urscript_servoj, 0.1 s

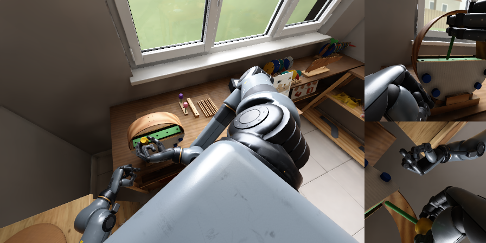R joints 41 70 -108 127 -88 -62 36, 372 -73 265, 99 5 9, -4 99 -10, 27, tips 17 26 123, 25 68 124, 6 70 124, -13 42 56. L joints -16 46 -43 125 47 -16 18, 351 29 116, -7 -71 -70, -91 33 -25, 0, tips 24 -44 81, 24 -47 124, 6 -44 75, -13 -40 67. Torso joints 734. Base. Head -41 55. Camera 104 -47 738, 43 -37 -82, -65 -76 0
servoj([0.7205, 1.2269, -1.8914, 2.2220, -1.5441, -1.0800, 0.6343]) # right
rq_move(184) # right
set_thumb([0.017, 0.026, 0.123]) # right
set_index([0.025, 0.068, 0.124]) # right
set_middle([0.006, 0.070, 0.124]) # right
set_ring([-0.013, 0.042, 0.056]) # right
servoj([-0.2801, 0.8046, -0.7430, 2.1817, 0.8211, -0.2822, 0.3165]) # left
rq_move(255) # left
set_thumb([0.024, -0.044, 0.081]) # left
set_index([0.024, -0.047, 0.124]) # left
set_middle([0.006, -0.044, 0.075]) # left
set_ring([-0.013, -0.040, 0.067]) # left
set_torso([0.734])
set_base([0.000, 0.000, 0.0000])
set_head([-0.7130, 0.9685])

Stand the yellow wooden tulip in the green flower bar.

servoj([0.7492, 1.2473, -1.8700, 2.1980, -1.5330, -1.0470, 0.6892]) # right
rq_move(224) # right
set_thumb([0.018, 0.036, 0.121]) # right
set_index([0.026, 0.063, 0.123]) # right
set_middle([0.006, 0.065, 0.123]) # right
servoj([-0.2811, 0.8052, -0.7428, 2.1826, 0.8208, -0.2818, 0.3162]) # left
set_thumb([0.024, -0.044, 0.080]) # left
set_index([0.023, -0.046, 0.124]) # left
set_middle([0.006, -0.043, 0.076]) # left
set_head([-0.7110, 0.9684])
